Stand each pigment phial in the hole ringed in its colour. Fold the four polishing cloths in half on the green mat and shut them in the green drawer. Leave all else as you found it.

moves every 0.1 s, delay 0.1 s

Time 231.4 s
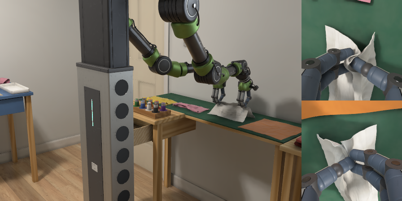C515 R629623694500600500421500439000t500495640i512506642m488503644e561564615 L599626727499600499576501565000t500506640i512494645m488493644e508563678

R505480504 L506483505501499499500
R505480504 L506483505
R505480505 L505484505
R505481504 L506483505500500500500
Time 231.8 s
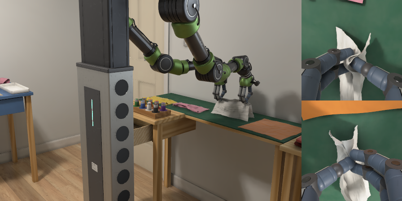C515 R630617695500600500421500439000t500495640i512506642m488503644e562562616 L602621729500600500575500566000t500506640i512494645m488493644e510561679

R505481504 L506483505
R505481504 L506484505
R505482504 L505485504
R503485503 L504487504
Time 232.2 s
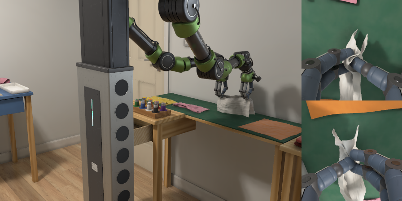C515 R632611697500600500421499439000t500495640i512506642m488503644e564559618 L604616731500600500575501566000t500506640i512494645m488493644e512558680

R503488502 L503489502
R501491501 L502493502
R501494501 L501495501
hold
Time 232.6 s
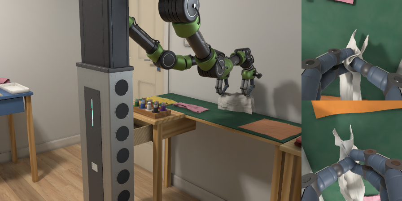C515 R633608698500600500421499439000t500495640i512506642m488503644e565557619 L605614732500600499575501566000t500506640i512494645m488493644e514556681

hold
hold
hold
hold
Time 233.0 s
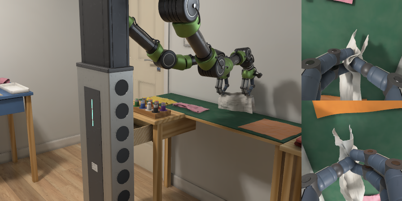C515 R634607698500600500421499439000t500495640i512506642m488503644e566557620 L605613732500600499575501566000t500506640i512494645m488493644e514556682

hold
hold
hold
hold
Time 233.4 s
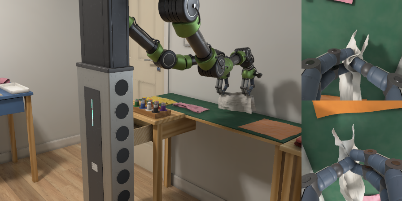C515 R634607698500600500421499439000t500495640i512506642m488503644e566557620 L605613732500600499575501566000t500506640i512494645m488493644e514556682

hold
hold
hold
hold
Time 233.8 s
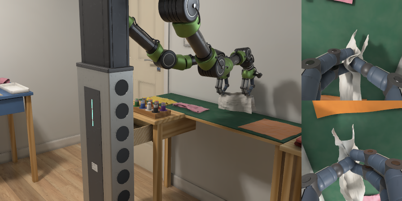C515 R634607698500600500421499439000t500495640i512506642m488503644e566557620 L605613732500600499575501566000t500506640i512494645m488493644e514556682

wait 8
R499500499
R498501498 L499500499
R498504498 L498503498
R497506498 L498505498
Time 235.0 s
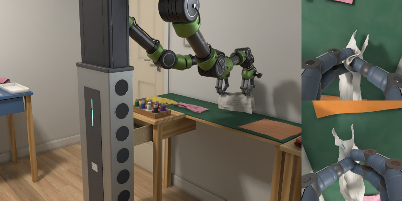C515 R634607698500600500421499439000t500495640i512506642m488503644e566557620 L605613732500600499575501566000t500506640i512494645m488493644e514556682

R497510497 L497508497
R496512496 L496510497
R494515495501499499500 L495512496501500499500
R493516494 L494513495
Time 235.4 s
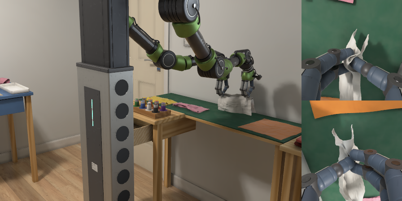C515 R633610698500600500421499439000t500495640i512506642m488503644e565558619 L605616731500600499575501566000t500506640i512494645m488493644e514557681

R491516493502500497500 L493514494502500497500
R489516491503500496500 L491514493503500497500
R488516490504500495500 L490514492504500496500
R486515489504500495500 L489513491504500495500
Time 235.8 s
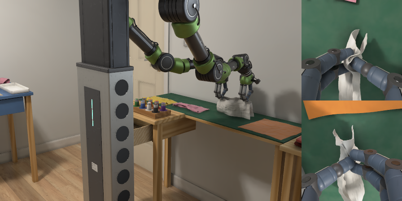C515 R631615696502600501421502438000t500495640i512506642m488503644e562562616 L603620730502600501575498566000t500506640i512494645m488493644e511560679

R486514489504500495500 L489512491504500495500
R485513488504500495500 L488511491504500495500
R485513488504500495500 L488510490504500495500
R485513488504500496500 L487510489504500495500
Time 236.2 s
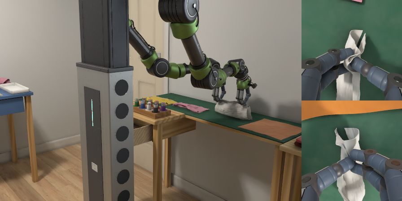C515 R627620693507600506422509438000t500495640i512506642m488503644e556569610 L600624728507600506575491566000t500506640i512494645m488493644e505567675

R485512488504500495500 L487509489504500495500
R485512487504500495500 L487509490504500495500
R485513488504500495500 L487510490504500495500
R486514488504500495500 L487510490504500495500
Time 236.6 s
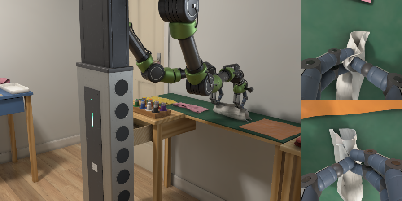C515 R623624689513599510422516439000t500495640i512506642m488503644e550575603 L597628725512599510574484565000t500506640i512494645m488493644e498573671

R486514488504499495500 L488511490504500495500
R486515488504499495500 L488511490504500495500
R486514489504500495500 L488512491504500495500
R487514489504500495500 L488512491504500495500
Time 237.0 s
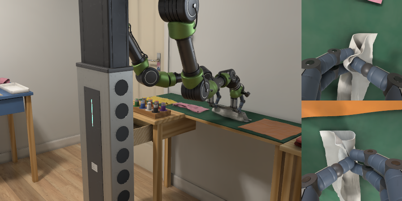C515 R618629685518597515424523439000t500495640i512506642m488503644e544580596 L593631722517597514573478564000t500506640i512494645m488493644e491577667

R486514489504500495500 L488511490505500495500
R486514488504500495500 L488510489505500495500
R485511487504500495500 L487508489504500495500
R485509487504500496500 L487506489504500495500
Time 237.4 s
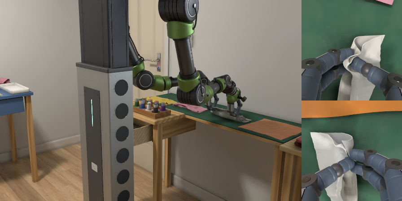C515 R614634682523596519425529441000t500495640i512506642m488503644e539583590 L590635719522596519572471563000t500506640i512494645m488493644e484581664

R485507488 L487504490
R486505489 L488503490
R488503491501500499500 L490501492
R490502492 L491501493
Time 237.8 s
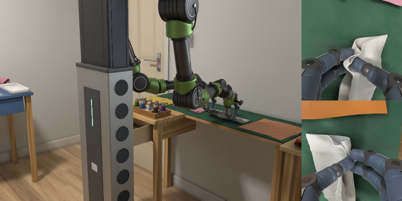C515 R610636679526594522426534442000t500495640i512506642m488503644e535585584 L586636716527594522570465562000t500506640i512495645m488493644e478583661

R492501493 L494500495
R494500495 L495500496
hold
hold
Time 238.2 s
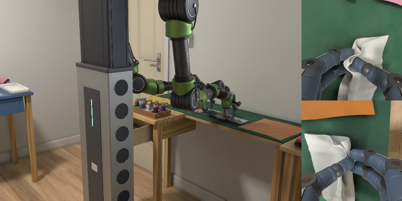C515 R608637676527594522426535442000t500495640i512506642m488503644e532586581 L584637714527594522570465562000t500506640i512495645m488493644e476584660

hold
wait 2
R497499498t500518490m500481490 L497499498m500517491
R495499496t500510495i500495497m500489494 L495499496t500490495i500510494m500510495
R493499494t500494502i500507502m500506500 L493499494t500506503i500495500m500495501
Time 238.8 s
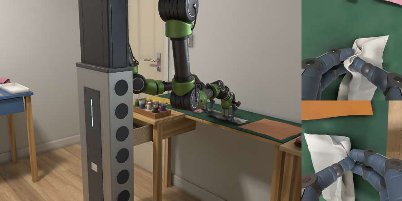C515 R607637676527594522426535442000t500495640i512506642m488503644e532586581 L583637714527594522570465562000t500506640i512495645m488493644e476584659

R493499494t500482505i500516504m500518502 L493499494t500517506i500484502m500485503
R493499494t500479505i500518504m500520502 L493499494t500520506i500482502m500483503
R493499494i500513503m500517502 L493500494m500486502
R493500494t500493501i500506501m500508501 L493500494t500507501i500493501m500494501
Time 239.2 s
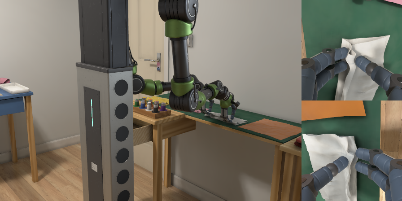C515 R605637674527594522426535442017t500482644i512517646m488516646e531586579 L582637712527594522570465562018t500518645i512483646m488483646e473585658

R492500494t500499500m500502500 L492500494t500501500i500498500m500498500
R492499494 L492499494
R492499494 L492499494
R493499494 L492499494
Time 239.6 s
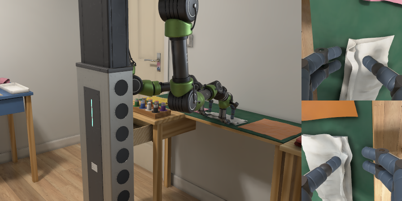C515 R603637673527594522426535442030t500475645i512523647m488523647e529587577 L579637710527594522570465562031t500525646i512477647m488477647e471585657

R493500494 L493499494
R493500494 L493499494
R493499494 L493499494
R493498494 L492499493
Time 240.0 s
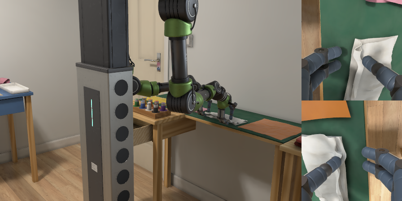C515 R601637671527594522426535442030t500476645i512523647m488523647e528587575 L577637709527594522570465562031t500524646i512477647m488477647e469586656

R492497494 L492498493
R492497493 L493497494
R493496494t500495500i500505500m500504500 L493496494t500504500i500496500m500496500
R495495495t500487500i500513500m500513500 L495495496t500512500i500488500m500488500
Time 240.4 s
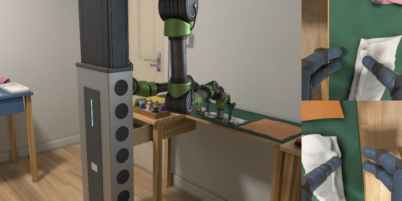C515 R599637669527594522426535442030t500476645i512523647m488523647e526587572 L575637707527594522570465562031t500524646i512477647m488477647e466586655

R496492497t500481500i500519500m500519500 L496493497t500519500i500481500m500481500
R497488498 L498489498
R498482499 L499484499
R500476501498500502500 L500478500498500502500
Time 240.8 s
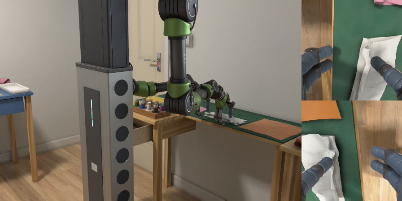C515 R598635668527594522426535442062t500460645i512539647m488538647e525587571 L574635706526594522571465562061t500540646i512462647m488462647e465587655

R503472503496500504500m500502500 L501474502497500504500
R507470508495500506500 L504472505496500505500
R511471512495500506500 L506472509495500506500
R514475515495500506500 L509474513495500506500
